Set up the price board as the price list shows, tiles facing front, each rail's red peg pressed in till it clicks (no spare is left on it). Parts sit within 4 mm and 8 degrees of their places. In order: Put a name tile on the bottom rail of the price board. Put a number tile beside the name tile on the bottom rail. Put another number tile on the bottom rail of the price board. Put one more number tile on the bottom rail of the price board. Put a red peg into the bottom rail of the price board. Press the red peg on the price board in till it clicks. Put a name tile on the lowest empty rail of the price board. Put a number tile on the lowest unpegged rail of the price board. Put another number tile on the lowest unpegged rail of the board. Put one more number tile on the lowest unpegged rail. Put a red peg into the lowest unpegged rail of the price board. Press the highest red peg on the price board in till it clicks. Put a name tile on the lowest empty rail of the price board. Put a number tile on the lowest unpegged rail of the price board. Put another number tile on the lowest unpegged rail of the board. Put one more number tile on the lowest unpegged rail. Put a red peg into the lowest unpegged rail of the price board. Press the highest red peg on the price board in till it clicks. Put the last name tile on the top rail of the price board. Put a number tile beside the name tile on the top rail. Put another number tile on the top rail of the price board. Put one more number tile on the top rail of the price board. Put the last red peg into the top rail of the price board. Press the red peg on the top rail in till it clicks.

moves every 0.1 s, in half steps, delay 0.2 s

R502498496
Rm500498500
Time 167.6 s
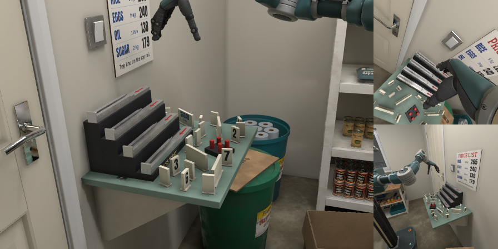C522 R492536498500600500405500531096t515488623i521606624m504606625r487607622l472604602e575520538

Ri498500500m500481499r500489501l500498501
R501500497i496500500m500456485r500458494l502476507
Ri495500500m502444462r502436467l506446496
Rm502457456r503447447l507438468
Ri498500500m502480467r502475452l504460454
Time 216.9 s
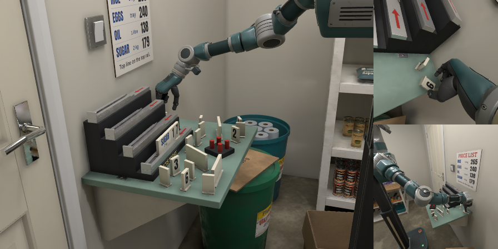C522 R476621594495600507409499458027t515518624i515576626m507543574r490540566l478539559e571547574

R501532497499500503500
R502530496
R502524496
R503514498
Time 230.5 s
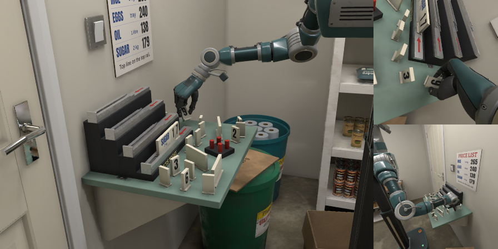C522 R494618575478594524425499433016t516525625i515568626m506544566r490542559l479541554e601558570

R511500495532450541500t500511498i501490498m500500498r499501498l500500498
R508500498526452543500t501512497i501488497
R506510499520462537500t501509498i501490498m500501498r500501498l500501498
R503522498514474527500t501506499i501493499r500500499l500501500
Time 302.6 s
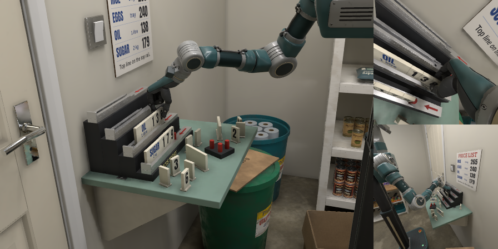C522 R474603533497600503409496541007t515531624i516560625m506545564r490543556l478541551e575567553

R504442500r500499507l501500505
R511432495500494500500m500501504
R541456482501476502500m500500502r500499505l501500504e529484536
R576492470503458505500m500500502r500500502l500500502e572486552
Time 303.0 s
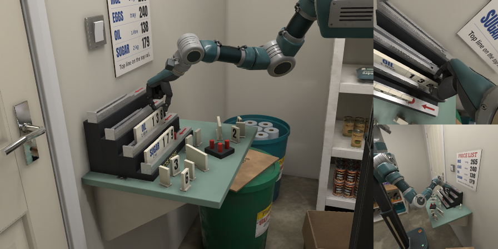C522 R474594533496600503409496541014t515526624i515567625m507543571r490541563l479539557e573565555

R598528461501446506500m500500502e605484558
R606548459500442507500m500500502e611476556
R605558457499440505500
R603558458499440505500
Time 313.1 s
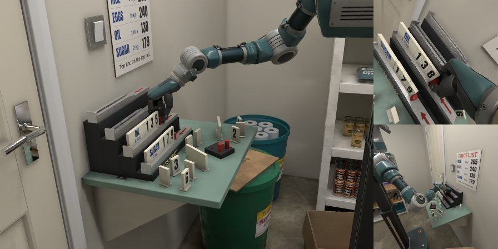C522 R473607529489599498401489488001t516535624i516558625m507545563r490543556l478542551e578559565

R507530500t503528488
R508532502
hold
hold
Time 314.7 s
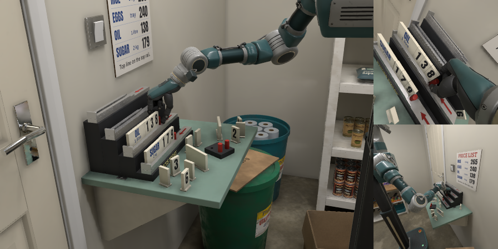C522 R473607529489599498401489488005t516533624i515561625m507545563r490543557l478542552e579559565

R503480498500502500500t499492501i500502500m499500504r500498506l500499504
R501468497497514499500t499498501m500500503
R501466497493528500500t500502500i500498500m500500502r500499505l500500502
R502474496491538501500m500500502r500500502l500500502
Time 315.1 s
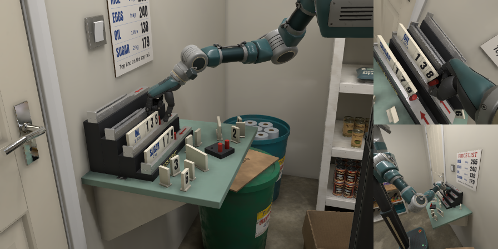C522 R473604529489599497401489492017t515524624i515568625m506543569r490540563l478540557e579559566

R503486498491538501500t500503500m500500502r500500502
R501494497496526500500i500499500m500500502
Rm500500502l501500501
hold
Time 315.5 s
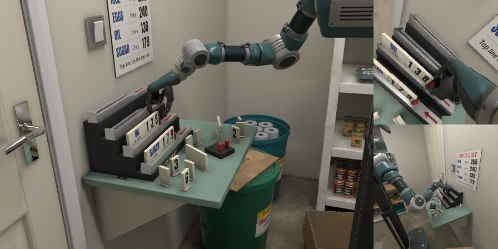C522 R473600529488599494402489516013t515527624i515567625m506542572r490540566l478540558e580563561

R502500499m500501502
hold
hold
R506500499497516502500t500505500i500495500
R507500500492532502500e508518479
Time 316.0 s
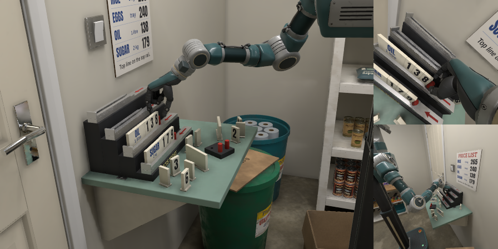C522 R473600529488599494402489517013t515527625i515567625m506543574r490540566l479540559e580563561

R509502499492540502500t500505500i500495500
R507500500493538504500t500505500i500495500
R506500499497524502500t500505500i501495500
Rt500505500i501495500
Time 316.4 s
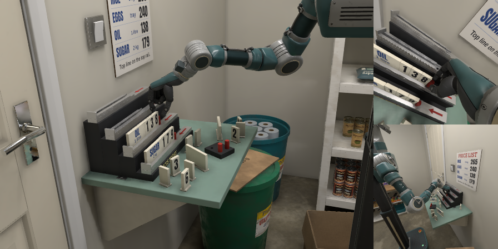C522 R474600530484598492409489541005t515533625i515561626m506543574r490540566l479540559e581567555

Rt500505500i501495500
R501500497500500500500t500505500i500495500
Rt500505500i500495500
Rt500502499
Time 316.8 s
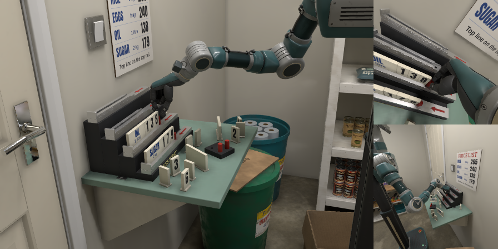C522 R475600530484598492411489544000t515539625i516555626m506543574r490540566l479540559e581568554

Rt500507498i501493498m500500499r500500499l500500499
Rt501511496i502489496m500500497r500500497l500500497
Rt501513496i502487495
R502502496t501505499i501496499m500500497r500500497
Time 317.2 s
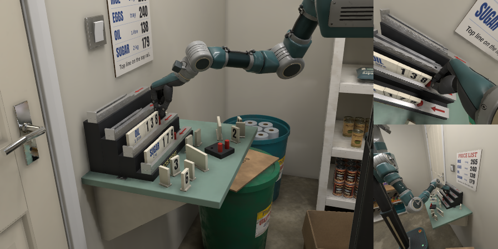C522 R475600530484598492411489545000t515541624i517552626m506543573r490540565l479540558e581568554

R502504496t500504499m500500497r500500497l500500498
R504508495m500500497l500501498
R504512495m500500497
R506516494r499501499
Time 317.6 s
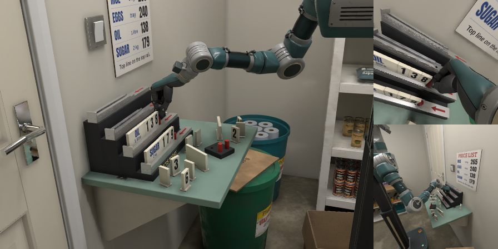C522 R475601529483598492411489544000t515542625i517553626m506543569r491540561l479540555e582568553

R509520495
R510526494
R510530494m500500501
R510530494
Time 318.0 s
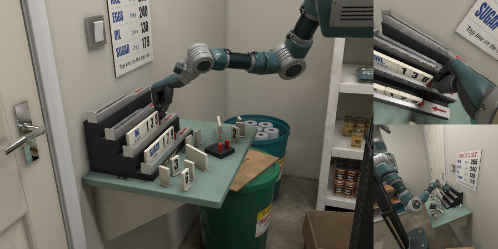C522 R475601529482598492411487545000t515542624i517553626m506543567r490541561l478541554e582569553

hold
hold
hold
R506490499501498497500i500497499
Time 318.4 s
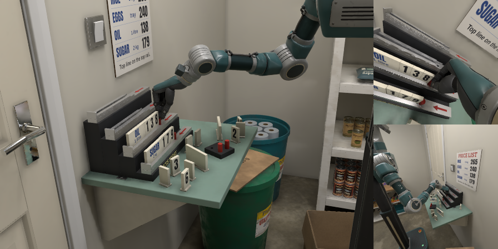C522 R475602529481598492411487544000t515541625i517552626m506543568r490541561l478541554e583569553

R514464503502496499500t500498499i500503500m500500501r500500501l500499501
R546466521503488501500t500487500i499513501m500500504r500499503l501498503e540476551
R588490538504478495500t500480500i499519500m500500506r500499505l500499504
R615514547508472493500l500499504
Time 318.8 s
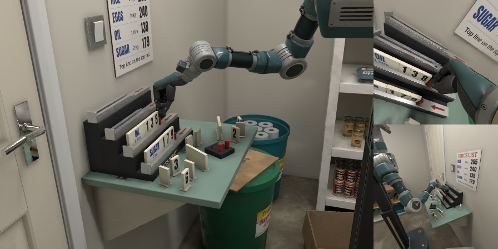C522 R479598530482598493410487541000t515539624i517556626m506543570r490541562l478540556e586567557

R616522549508470493500i499510499l500500502
R613526548509470492500l501500501
R612526549509472492500t500499500
R611528547509472495500
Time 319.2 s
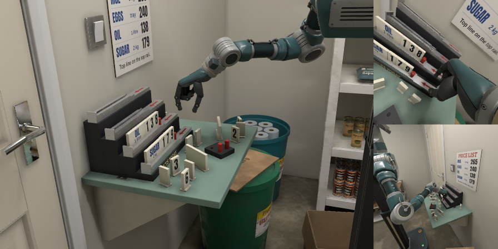C522 R503602541488599495403489521021t515522624i515572626m506543574r490540566l479539559e608555573

R605530542509474495500
R576534529507482496500t500501500i499499500
R540536516503490498500i500499500
R514526503
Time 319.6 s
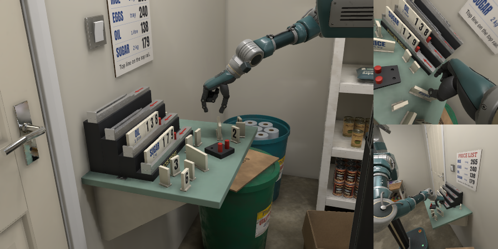C522 R523608550492600500400492504022t515521624i515573626m507543574r490540566l479539559e622537583

hold
R501502497
hold
hold
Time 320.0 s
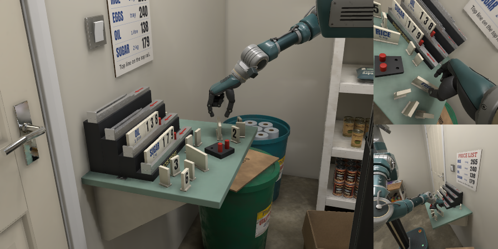C522 R524612550492600500400492502021t515522624i515572626m507543574r490540566l479539559e623536582

hold
R499512498t500505500i500494500
R499526498
R499540498t500505500i500494500
R499544498t500505500i500494500
R501538497502498499500t500504500i500494500
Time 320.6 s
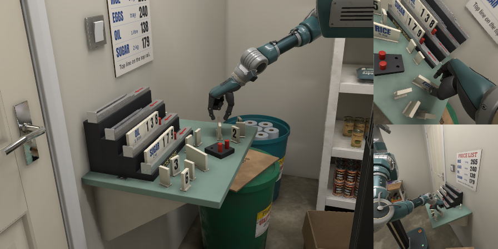C522 R524616551492600500400492502013t515527624i515567626m507543574r490540566l479539559e623540580

R501526497t500504500i500494500
Rt500504500i501493500
R502504499t500505500i501494500
Rt500505500i501493500
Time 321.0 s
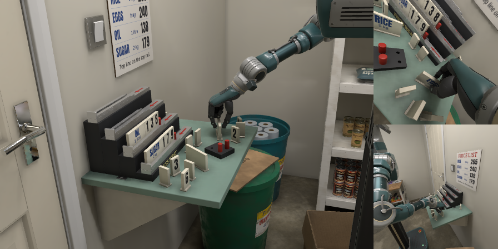C522 R524622551493600500400493501005t515531624i516560626m507543574r490540566l479539559e622543578

Rt500505500i501493499
R501498497t500501500i500497499
Rt501505498i501494497m500500499
Rt501510496i501490496m500500497r500500497l500500498
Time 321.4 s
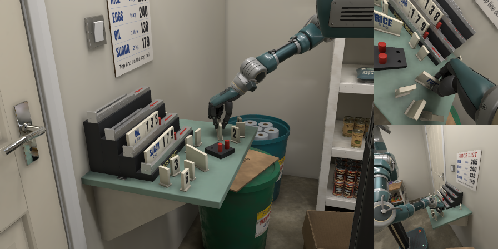C522 R524622551493600500400493501000t515534625i516555626m507543574r490540566l479539559e623543578

R501496497t501513496i502488496
R501482497m500500497l501500497e499484510
R498464497501502502500m500500497r500500497l501501497e499474517
R485442498501504502500m500500497e491474520
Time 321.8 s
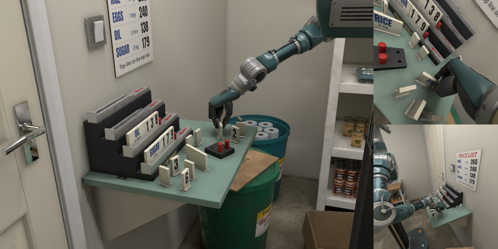C522 R524621551493600500400493501000t515535624i516554626m507543571r490540563l479539557e622542579

R465428496500508500500i502488495m500500497r500500497l500500498
R436426495500512500500m500500497r500501497l500500498
R413434495500518500500
R403440494500520500500t502511496i502489496m500500497r500501497l500501498
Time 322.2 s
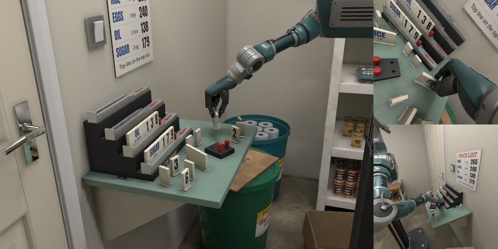C522 R517608550492600501401492506000t515535624i516554626m507544568r490540560l479540554e618541581

R400440493501520502500
R403440494501520502500m500500497r500501498l500501498
R403438494501520502500
R403440494501520502500
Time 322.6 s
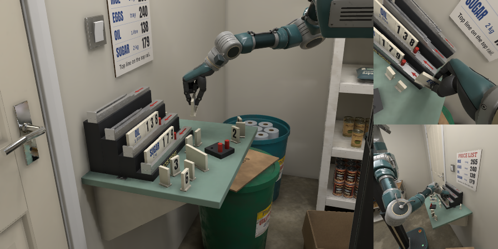C522 R497596550492600502402492520000t515535624i516554626m507544565r490541557l478541552e601551576

R405444494501520502500m500501499r500501499l500501499
R412464497501516502500
R420486499501510502500e423500474
R438504502
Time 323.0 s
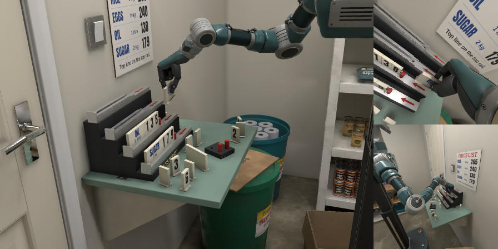C522 R477586549492600503406491533000t515535624i516554626m507545563r490542556l478542551e581556569

R458508504
R482506501
R495500499
hold
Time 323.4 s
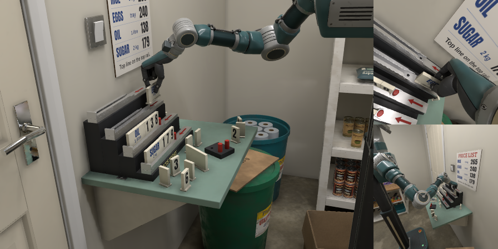C522 R467587550492600503407491535000t515535624i516554626m507545563r490542556l478542550e572555566

hold
hold
R500508496499504498500
R500514493498508497500
R496518482498510497500
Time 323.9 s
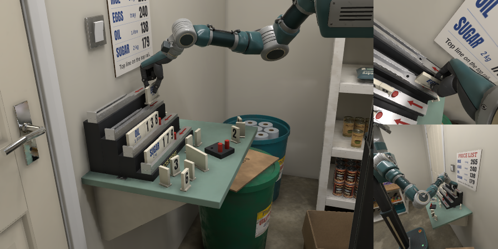C522 R467587550492600503407491536000t515535624i516554626m507545563r490542556l478542550e572556566

R491514473499508498500
R491510473
R494506483
R498502489
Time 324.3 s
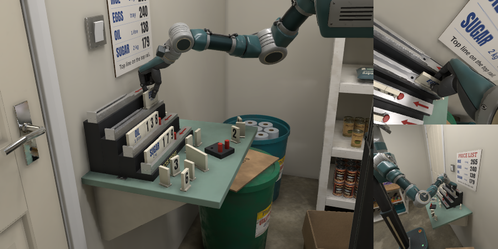C522 R465591546494600502409493541000t515535624i516554626m507545563r490542556l478542550e569558562

R501500495
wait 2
Rt501506498i501494498
R501500495t500499500i500499500
Ri500501500
Rt500498500i500502500
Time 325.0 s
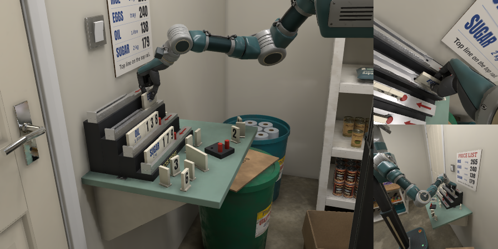C522 R465591545494600502409493541000t515535624i516555626m507545563r490542556l478542550e569558561

R501500497t500498500i500502500
Rt500497500i499503500
R501496497t501492500i499510499m500499504r500500503l500499503
R502490499t501488500i499514499r500499504
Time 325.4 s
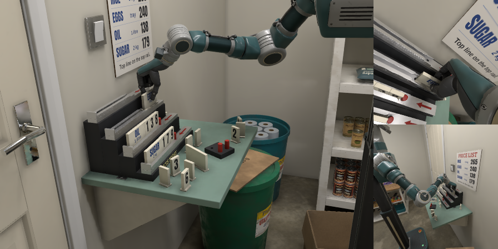C522 R465591545494600502409493541003t515533624i516557626m507545563r490542556l478542550e568558561

R502476499t500491500m500499508r500498508l501498506
R503462501t500496500l501499503
R503440498500502500500m500500506l500500502
R512430497498510501500r500500502l501499503
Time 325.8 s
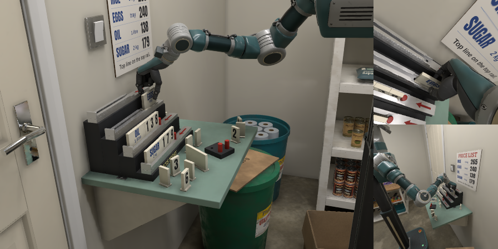C522 R465588545494600502409493541020t515522624i515570625m507543569r490540562l478540555e568557562

R542450493495534503500r500500502
R575488489490560506500m499500501l501499503
R596522484487574510500e550546470
R602538483488580512500l500500501e555552460
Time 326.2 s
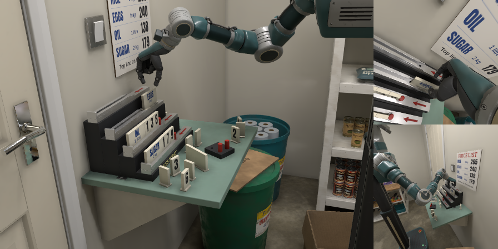C522 R470578545492600501416493554020t515522624i515571625m507543573r490540565l479539558e570559561

R602546483491582512500m500500501e556554450
R602548483494584513500e555552441
R603548482495582515500
R602548480498582515500e561550419
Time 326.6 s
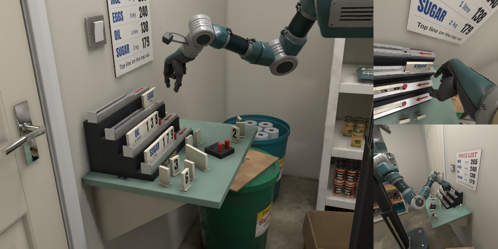C522 R490585542483598499459494591020t515522624i515571625m506543574r490540566l479539559e581570551

R602548480500582516500e568556377
R601548478502584515500e573552339
R604550479504584514500e571534328
R602550480508584514500e563514342
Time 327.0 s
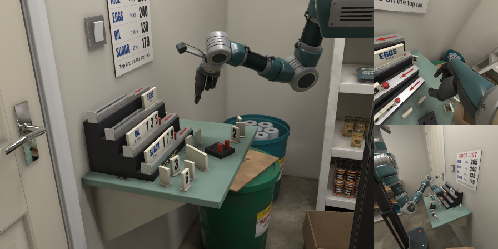C522 R510594539473596509516495599020t515522624i515571625m506543574r490540566l479539559e595580528

R601552481512582512500e550500362
R592552482511576510500e537490384
R565550484509554506500e524490432
R534544491507530503500e513496478
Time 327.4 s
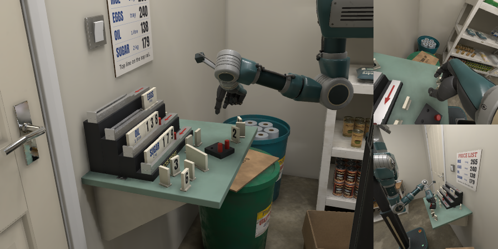C522 R530604537476592529568495573020t515522624i515571625m506543574r490540566l479539559e606581500

R512528497503512501500e504500502
R503512498
hold
hold
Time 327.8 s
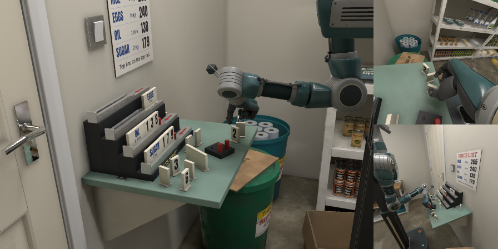C522 R537612536480591537581495558020t515522624i515571625m506543574r490540566l479539559e608580497

R501498497
hold
hold
hold
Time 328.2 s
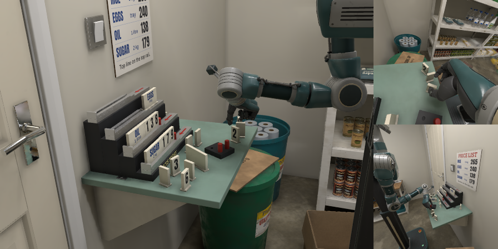C522 R537612536480591536581495558020t515522624i515571625m506543574r490540566l479539559e608580497

R499514498t500502500i500499500e499502510
R499528498502500499500t500504500i500497500e501504521
R499540498e501504528
R501542497t500504500i500496500e501502528
